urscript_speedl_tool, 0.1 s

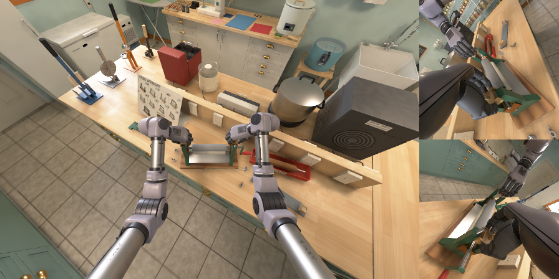R 137 667 368, -3 99 15, -100 -3 -1, 30, tips 15 24 124, 22 69 125, 5 69 125, -12 66 121, -32 64 110. L -143 667 364, -1 97 23, -100 -1 0, 30, tips 15 -25 124, 23 -70 125, 5 -70 125, -13 -69 122, -32 -66 109. Base. Head 0 60. Camera 902, 0 87 50, 100 0 0

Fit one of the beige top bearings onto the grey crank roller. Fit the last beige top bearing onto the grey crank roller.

speedl(in_tool([0.000, 0.000, 0.000, 0.00, 0.00, 0.00]), a=5) # right
rq_move(214) # right
set_thumb([0.000, 0.000, 0.000]) # right
set_index([0.000, 0.000, 0.000]) # right
set_middle([0.000, 0.000, 0.000]) # right
set_ring([0.000, 0.000, 0.000]) # right
set_little([0.000, 0.000, 0.000]) # right
speedl(in_tool([0.000, 0.000, 0.000, 0.00, 0.00, 0.00]), a=5) # left
rq_move(215) # left
set_thumb([0.000, 0.000, 0.000]) # left
set_index([0.000, 0.000, 0.000]) # left
set_middle([0.000, 0.000, 0.000]) # left
set_ring([0.000, 0.000, 0.000]) # left
set_little([0.000, 0.000, 0.000]) # left
set_base([0.000, 0.000, 0.00])
set_head([0.00, 0.00])
